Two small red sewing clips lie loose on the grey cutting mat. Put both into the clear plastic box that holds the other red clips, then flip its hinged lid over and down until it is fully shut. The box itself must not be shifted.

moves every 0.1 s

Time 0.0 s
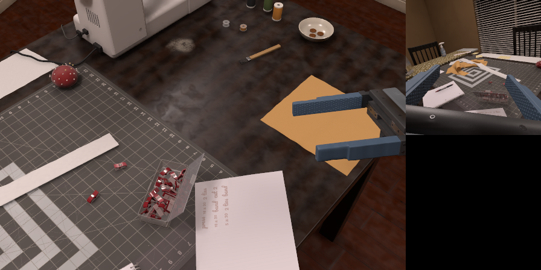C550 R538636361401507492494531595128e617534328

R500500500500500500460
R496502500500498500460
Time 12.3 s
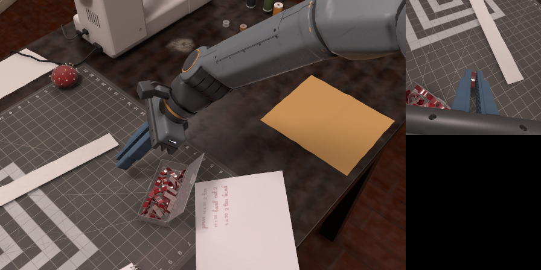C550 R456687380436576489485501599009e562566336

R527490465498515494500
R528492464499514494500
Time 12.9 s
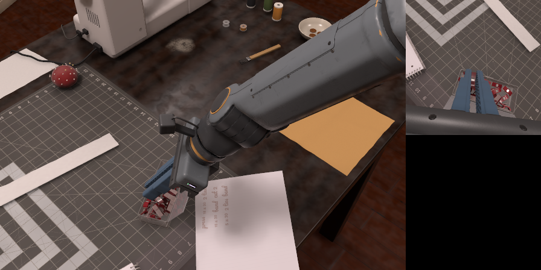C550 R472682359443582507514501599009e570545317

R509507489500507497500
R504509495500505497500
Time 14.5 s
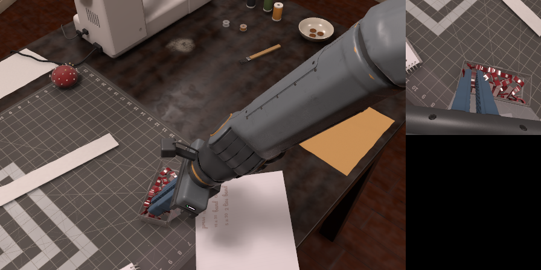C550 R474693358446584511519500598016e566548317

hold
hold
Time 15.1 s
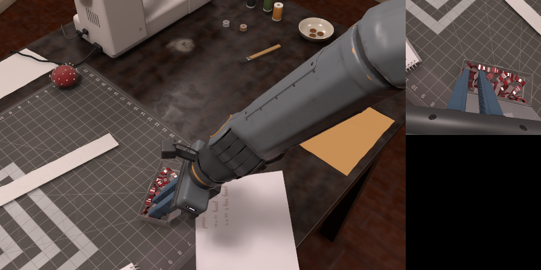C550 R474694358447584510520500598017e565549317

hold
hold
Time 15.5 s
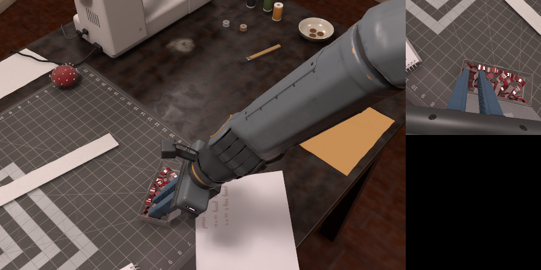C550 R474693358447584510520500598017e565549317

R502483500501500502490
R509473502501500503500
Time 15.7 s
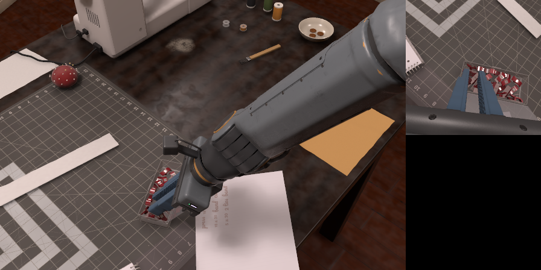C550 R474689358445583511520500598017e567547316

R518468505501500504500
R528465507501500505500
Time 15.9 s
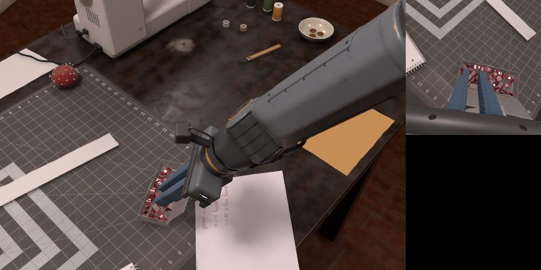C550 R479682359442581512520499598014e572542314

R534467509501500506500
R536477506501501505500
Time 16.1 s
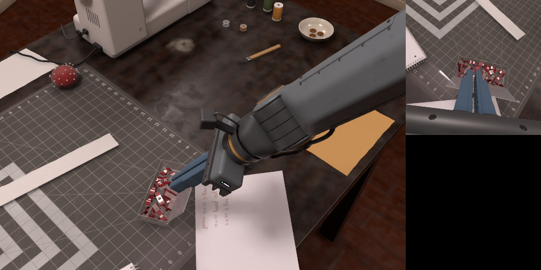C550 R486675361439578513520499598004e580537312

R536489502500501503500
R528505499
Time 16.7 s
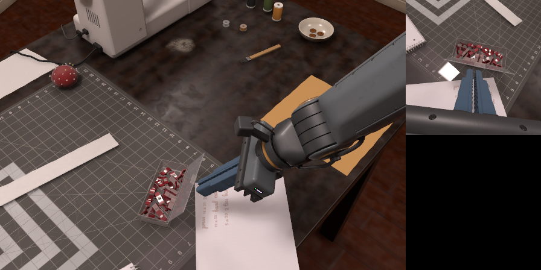C550 R497681361438577514521500598004e584536314

R492503503
R490497503
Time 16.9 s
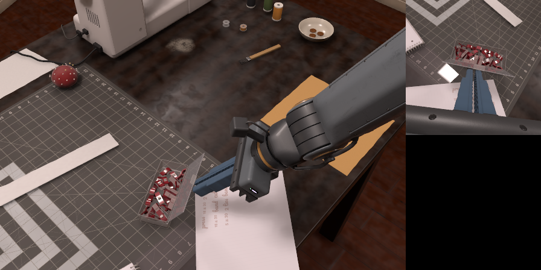C550 R495681362438577514521500598004e583537315

R491496502
R491496503
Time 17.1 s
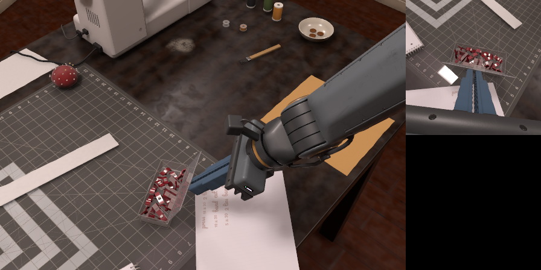C550 R493680362438577514521500598004e582537315

R490496503
R490497503
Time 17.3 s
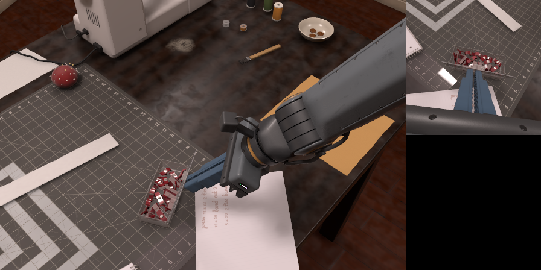C550 R490680363438577514521500598004e582538315

R490498503
R490499503
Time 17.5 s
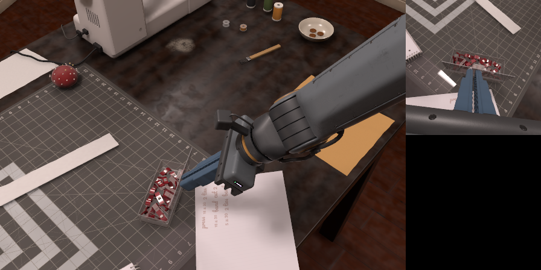C550 R488679363438577514521500598004e581538315

R489500503
R486500505
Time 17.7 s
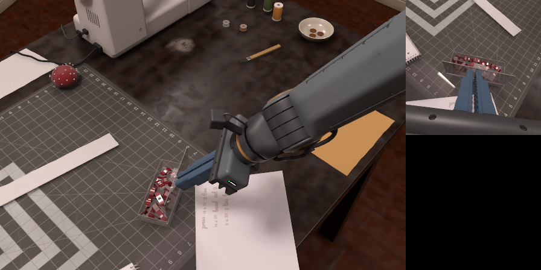C550 R486679364438577514521500598004e580539315

R485502505
R484505505
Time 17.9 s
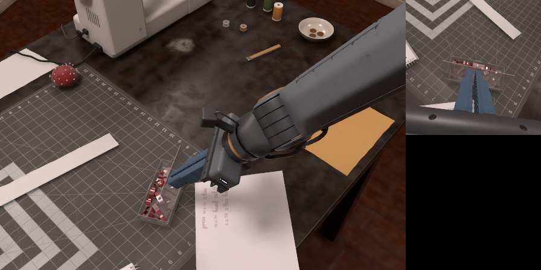C550 R483680365438577514521500598004e578540316

R484508505
R484510505
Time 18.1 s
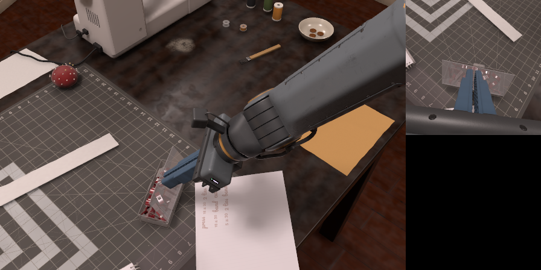C550 R479682366438577514521500598004e575542317

R486513504
R489513504
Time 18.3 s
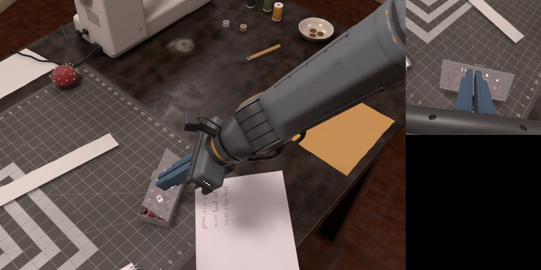C550 R476685367438577514521500598004e572545319

R491513503
R491507504
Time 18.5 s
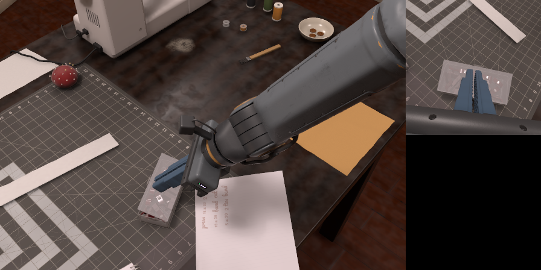C550 R475688367438577514521500598004e570547320

R489502506
R489499507
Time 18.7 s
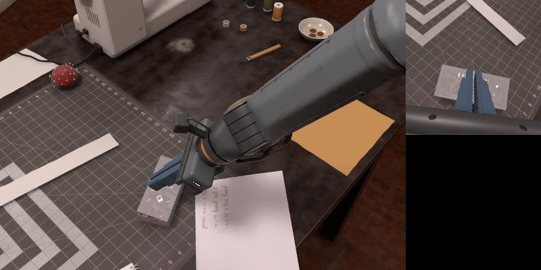C550 R472688369438577514521500598004e569548321

R491501506
R494504504
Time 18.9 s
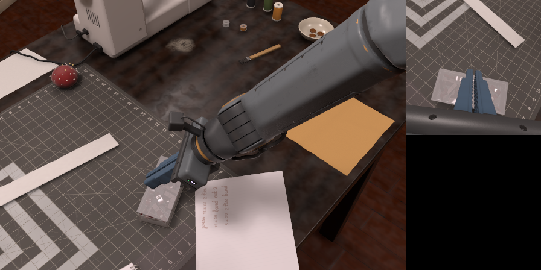C550 R470688370438577514521500598004e568550322

R498508502
R500510500
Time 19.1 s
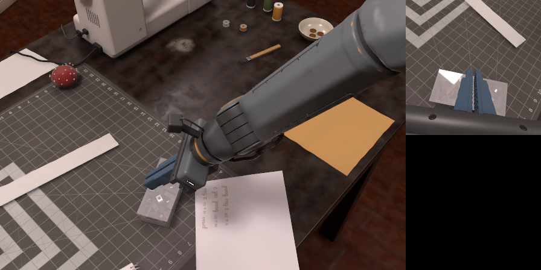C550 R470689370437577514521500598004e567551322

R500509500
R500508500
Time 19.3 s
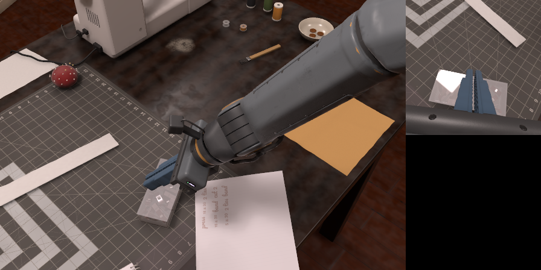C550 R470690370437576514521500598004e566551323

hold
hold
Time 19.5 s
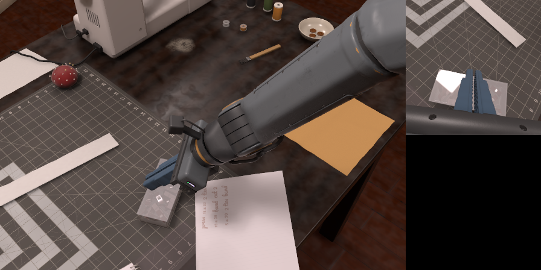C550 R470690370437576514521500598004e566551323

R501496500
R502484499500499500540
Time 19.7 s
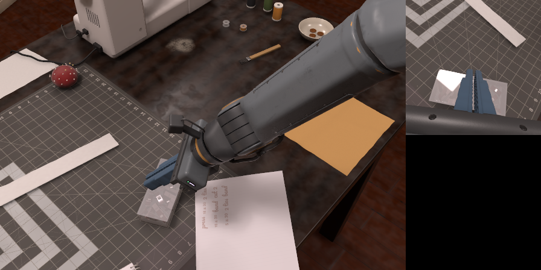C550 R470688370437577514521500598004e567551322

R507469498500499501540
R515463497500500500540
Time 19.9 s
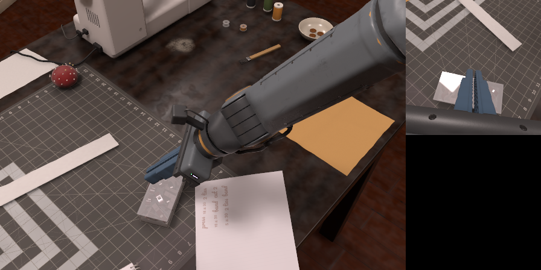C550 R472681370436576513521500598004e570547320

R519462496500500499540
R519465496500500499540
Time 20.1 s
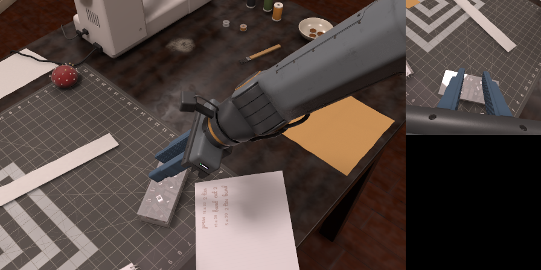C550 R476673369437576513521500598044e576542317

R515475497500500499536
R510484498
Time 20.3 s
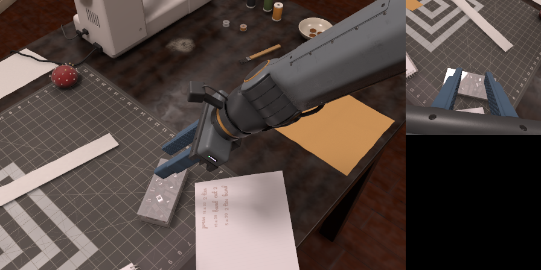C550 R479668368437577514521499598044e581538314

R505493499
hold
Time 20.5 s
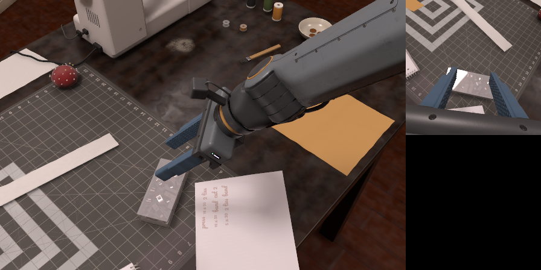C550 R480667368437577514521500598070e582537313

R500500500
hold
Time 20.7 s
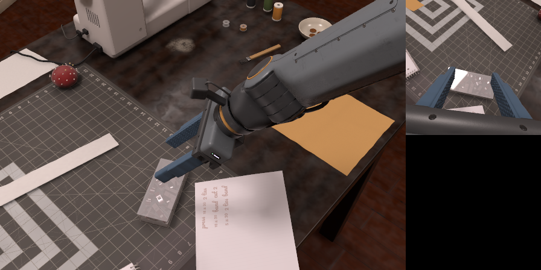C550 R480667368437577514521500598070e582537313

hold
hold
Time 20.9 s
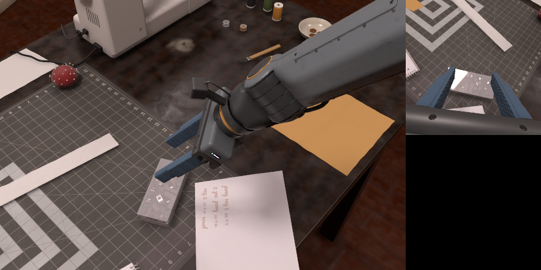C550 R480667368437577513521500598070e582537313

hold
hold
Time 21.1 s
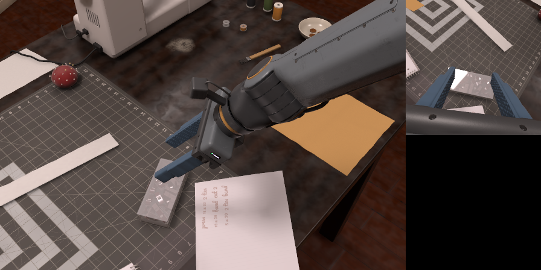C550 R480667368437577513521500598070e582537313

hold
hold
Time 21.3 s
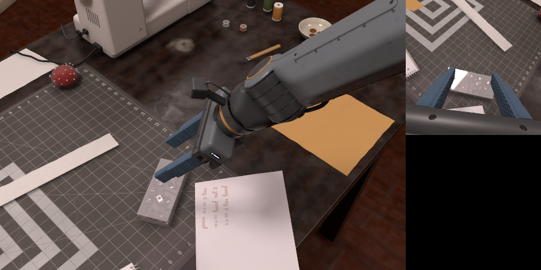C550 R480667368437577513521500598070e582537313

hold
hold
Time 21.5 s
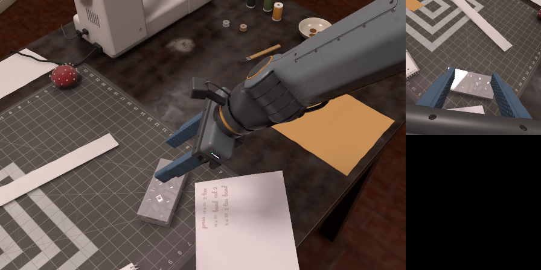C550 R480667368437577513521500598070e582537313

done
